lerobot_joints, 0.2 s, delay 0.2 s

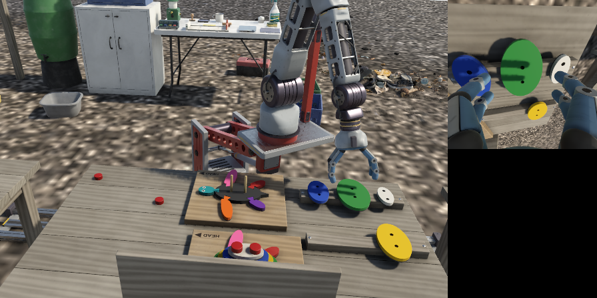R joints 0 12 140 -1 11 -58, 721 -4 94, 31 -1 -95, 50 85 16, 108, tips 18 -61 147, 18 62 146, -18 62 147, -18 -62 146. Torso joints 355. Camera 1434 -826 752, -77 40 -49, 45 89 2
{"j1.pos": 0.4, "j2.pos": 11.6, "j3.pos": 139.5, "j4.pos": -1.2, "j5.pos": 10.5, "j6.pos": -57.6, "grip.pos": 85, "thumb_x.pos": 18.4, "thumb_y.pos": -61.5, "thumb_z.pos": 146.7, "index_x.pos": 18.4, "index_y.pos": 62.1, "index_z.pos": 146.4, "middle_x.pos": -18.4, "middle_y.pos": 61.7, "middle_z.pos": 146.6, "ring_x.pos": -18.4, "ring_y.pos": -61.8, "ring_z.pos": 146.3, "t1.pos": 354.9}

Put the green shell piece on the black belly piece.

{"j1.pos": 0.5, "j2.pos": 13.8, "j3.pos": 136.7, "j4.pos": 0.4, "j5.pos": 14.7, "j6.pos": -59.2, "grip.pos": 85, "thumb_x.pos": 18.4, "thumb_y.pos": -62.1, "thumb_z.pos": 145.9, "index_x.pos": 18.4, "index_y.pos": 61.5, "index_z.pos": 146.1, "middle_x.pos": -18.4, "middle_y.pos": 61.3, "middle_z.pos": 146.2, "ring_x.pos": -18.4, "ring_y.pos": -61.6, "ring_z.pos": 146.2, "t1.pos": 354.8}
